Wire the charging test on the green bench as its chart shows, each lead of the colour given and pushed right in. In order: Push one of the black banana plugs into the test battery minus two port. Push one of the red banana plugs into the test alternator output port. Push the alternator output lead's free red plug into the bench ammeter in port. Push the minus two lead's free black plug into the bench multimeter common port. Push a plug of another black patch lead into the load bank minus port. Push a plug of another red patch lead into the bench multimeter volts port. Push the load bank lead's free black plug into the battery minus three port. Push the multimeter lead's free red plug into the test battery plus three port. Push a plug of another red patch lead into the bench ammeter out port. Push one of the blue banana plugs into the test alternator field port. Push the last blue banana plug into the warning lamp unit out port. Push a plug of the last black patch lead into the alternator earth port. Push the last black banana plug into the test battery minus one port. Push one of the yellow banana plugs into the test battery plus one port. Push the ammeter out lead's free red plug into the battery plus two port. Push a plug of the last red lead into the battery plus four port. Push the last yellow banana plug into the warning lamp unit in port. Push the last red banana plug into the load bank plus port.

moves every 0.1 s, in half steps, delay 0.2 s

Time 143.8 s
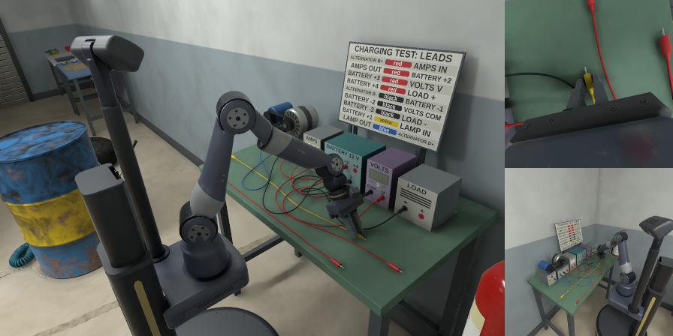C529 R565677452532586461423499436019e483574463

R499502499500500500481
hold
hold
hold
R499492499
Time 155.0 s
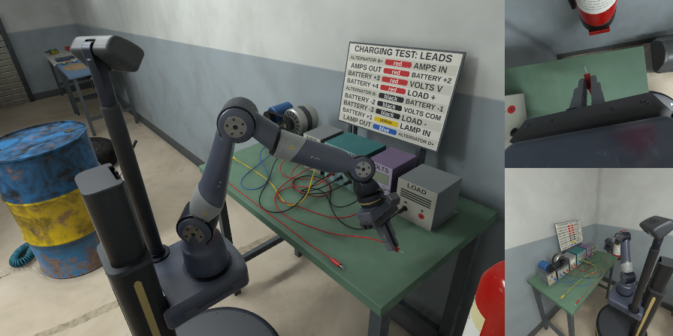C529 R579663422533586462427499432011e484574452

R476444581501464501500
R474458585500464500500
R472474592500462500500
R469484597503462500500
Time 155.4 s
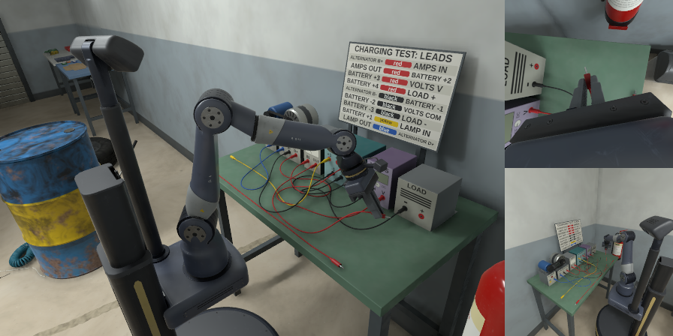C529 R574647440543587474451499413011e470568456

R469494600503464500500
R469498603500464500500
R470500602500464500500
R470500602501462501500
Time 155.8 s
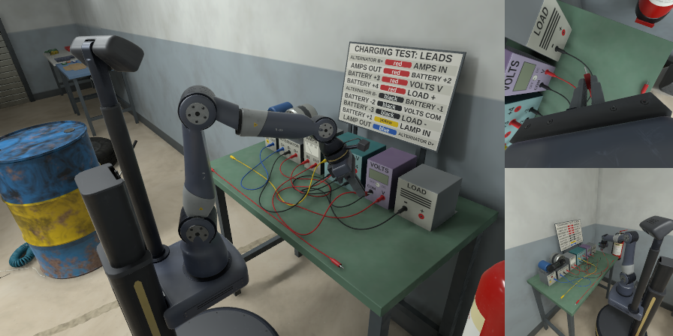C529 R567643461549587488477499403011e460566458

R467502602501462501500
R469504603501462501500
R474508603501464501500
R479514602503464500500
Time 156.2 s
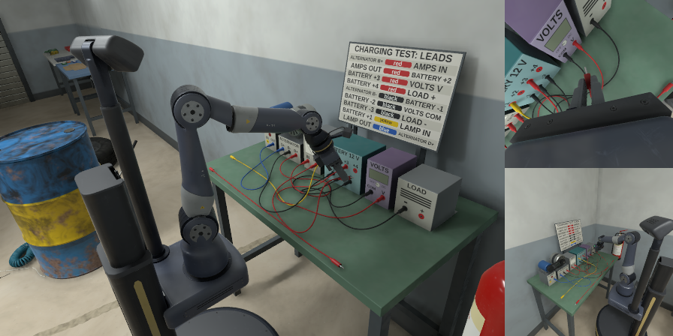C529 R560643483550587501505498400011e455565460

R481520602503464500500
R483524601500462500500
R493532589500464500500
R504540574501468501500
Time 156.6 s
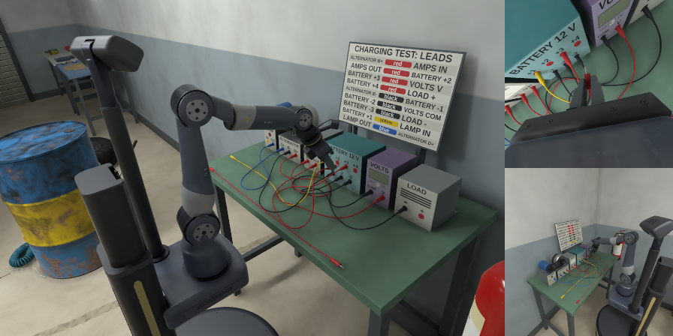C529 R555645503548587514529499404011e457566463

R513538547503476500500
R516532524501482499500
R509518508
R503506500500498500500
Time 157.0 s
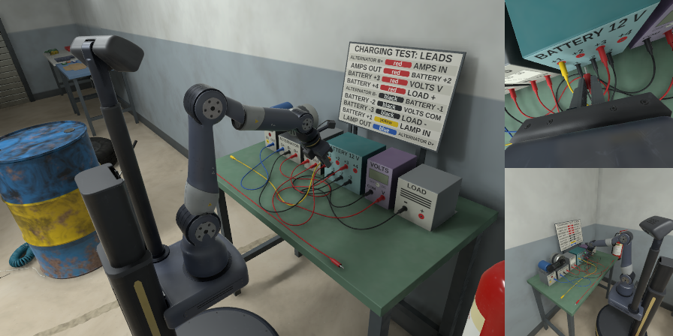C529 R555653522542587526554499416011e464568468

hold
hold
hold
hold
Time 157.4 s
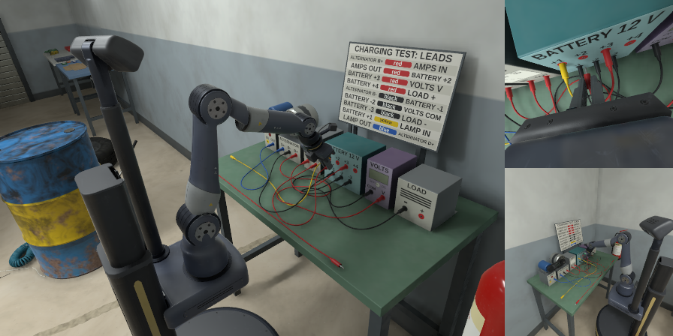C529 R556656523541587527557499418011e467568469

R500498497
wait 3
R508498503
R516498509501500501500
R521498511
R519498512
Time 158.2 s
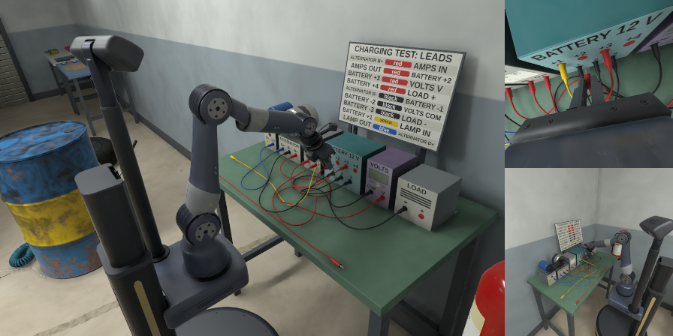C529 R557655524541587527557499418011e467569470

R518498511
R518498511
R521498511
R518496511
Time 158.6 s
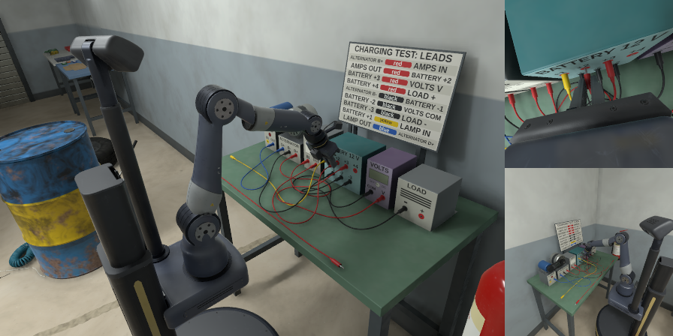C529 R561655526540587528557500418011e471570472

R516496509
hold
hold
R504498502501500499500
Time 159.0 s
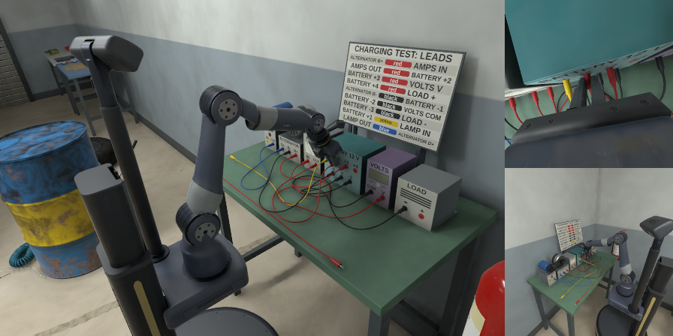C529 R563655528539588527557500418011e473571473

R501498499500500500510
R499498499500500500508
hold
R499500499
R499496499
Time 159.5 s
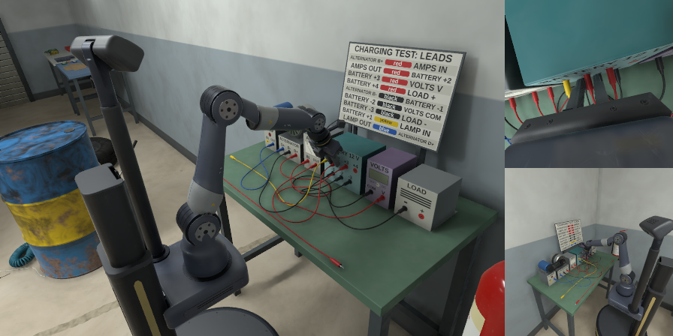C529 R563655528539588527557500418019e473571473

R492484494
R485468486500502500500
R476452470500512500500
R472446453500524500500
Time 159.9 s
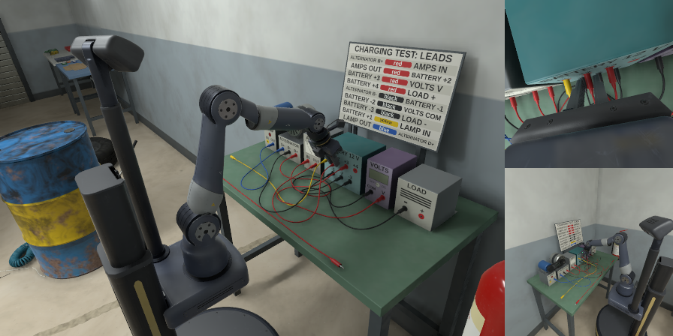C529 R562654527539588527557500418019e472571472

R474458426501532499500
R480478403500536500500
R482492393500536500500
R484496391500536500500
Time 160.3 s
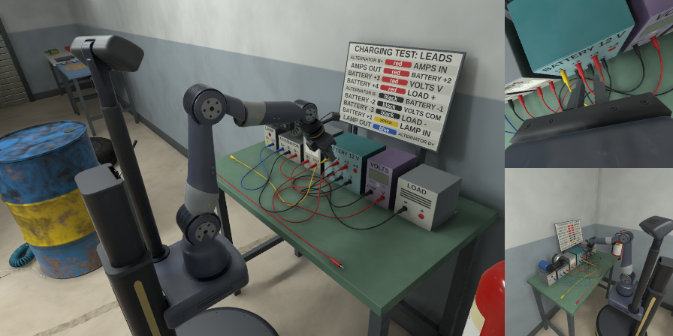C529 R557644517544588521543500410019e462567466

R484496391500536500500
R484498391497538500500
R482500390497538500500
R484500391500538500500
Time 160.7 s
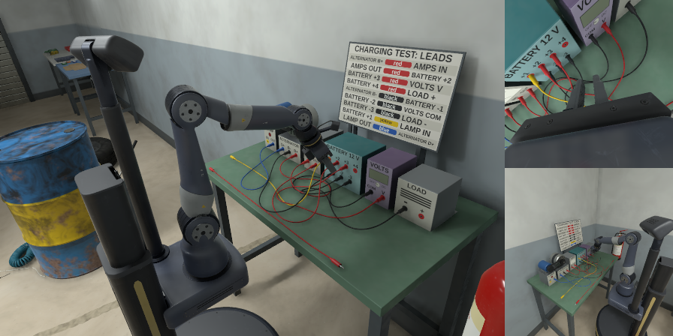C529 R554643497547587511521501402019e451565459

R485500393500536500500
R485502393497536500500
R484506391497538500500
R485510396497538500500
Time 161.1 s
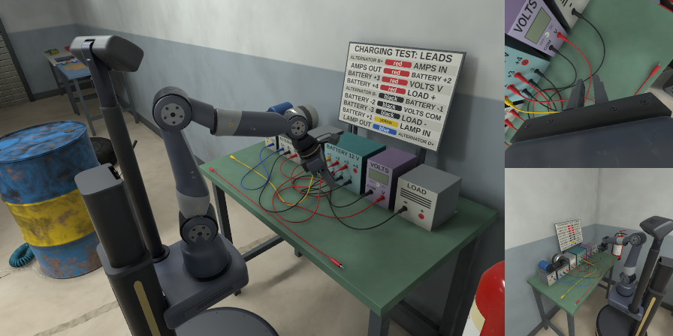C529 R550643473549587497493501400019e444565457

R485522399499538501500
R487536402500538500500
R487550404499538499500
R488560414497536500500
